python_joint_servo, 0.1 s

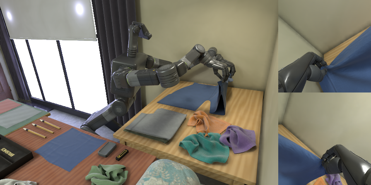R joints 114 26 -85 93 -127 85 -107, 644 -88 1003, 25 -3 -97, 96 -13 25, 0, tips 16 49 120, 23 59 126, 4 55 125, -12 50 122, -28 51 109. L joints 75 27 -27 69 38 -75 6, 738 281 904, 17 -2 -99, -98 13 -17, 0, tips 15 -49 120, 22 -60 126, 2 -58 126, -13 -51 122, -28 -53 109. Torso joints 173. Base. Camera 493 -1232 1413, -28 87 -40, 96 27 -7
right.servo_j([1.985, 0.462, -1.487, 1.624, -2.218, 1.485, -1.859])
right.gripper.move(0.000)
right.move_thumb(0.016, 0.049, 0.120)
right.move_index(0.023, 0.059, 0.126)
right.move_middle(0.004, 0.055, 0.125)
right.move_ring(-0.012, 0.050, 0.122)
right.move_little(-0.028, 0.051, 0.109)
left.servo_j([1.313, 0.477, -0.467, 1.200, 0.669, -1.314, 0.100])
left.gripper.move(0.000)
left.move_thumb(0.015, -0.049, 0.120)
left.move_index(0.022, -0.060, 0.126)
left.move_middle(0.002, -0.058, 0.126)
left.move_ring(-0.013, -0.051, 0.122)
left.move_little(-0.028, -0.053, 0.109)
torso.move(0.173)
base.move(0.000, 0.000, 0.000)

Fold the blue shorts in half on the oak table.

right.servo_j([1.989, 0.465, -1.485, 1.636, -2.219, 1.490, -1.853])
right.move_thumb(0.021, 0.078, 0.101)
right.move_index(0.020, 0.033, 0.114)
right.move_middle(0.005, 0.043, 0.119)
right.move_ring(-0.012, 0.051, 0.122)
right.move_little(-0.027, 0.052, 0.109)
left.servo_j([1.308, 0.482, -0.464, 1.215, 0.670, -1.318, 0.104])
left.move_thumb(0.021, -0.078, 0.102)
left.move_index(0.020, -0.033, 0.113)
left.move_middle(0.005, -0.045, 0.119)
left.move_ring(-0.012, -0.051, 0.121)
base.move(-0.037, 0.010, 0.000)
